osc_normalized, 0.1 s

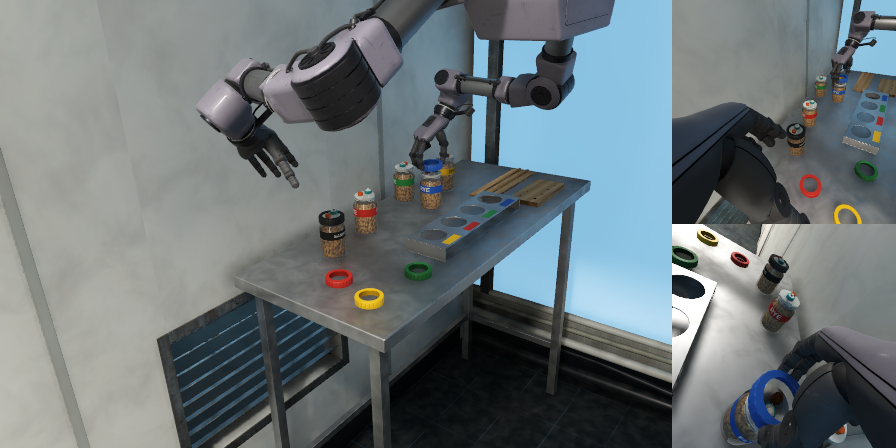R 451 -327 145, -3 -4 -100, 42 91 -5, 58, tips 16 11 124, 24 84 125, 5 84 125, -12 43 56, -28 40 50. L 351 331 321, -32 -38 -87, -77 64 0, 96, tips 15 12 123, 26 -105 124, 5 -106 125, -16 -106 122, -40 -102 103. Base. Camera -481 1096 687, 63 -67 -39, -75 -66 -7

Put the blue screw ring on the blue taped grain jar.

[0.003, 0.007, -0.014, -0.036, 0.027, 0.000, 0.11, 0.000, 0.000, 0.000, 0.000, 0.000, 0.000, 0.000, 0.000, 0.000, 0.000, 0.000, 0.000, 0.000, 0.000, 0.000, 0.000, 0.000, 0.000, 0.000, 0.000, 0.000, -1.00, 0.000, 0.000, 0.000, 0.000, 0.000, 0.000, 0.000, 0.000, 0.000, 0.000, 0.000, 0.000, 0.000, 0.000, 0.000, 0.000, 0.000, 0.000]
